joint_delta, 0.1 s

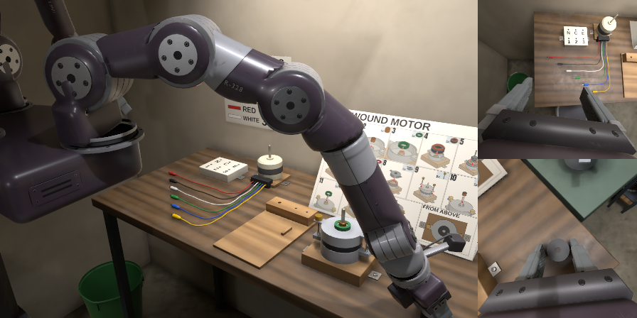R joints 62 80 23 50 95 16 59, 377 -655 22, 45 -28 -85, -53 -85 -1, 50. L joints 22 5 36 124 118 19 30, 402 255 293, 48 -11 -87, -22 -98 1, 94. Torso joints 878. Base. Camera -279 -745 571, 72 58 -37, 61 -79 -5

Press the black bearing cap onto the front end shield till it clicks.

R499506494498497499504500 L501500500500500500500500 B500500500
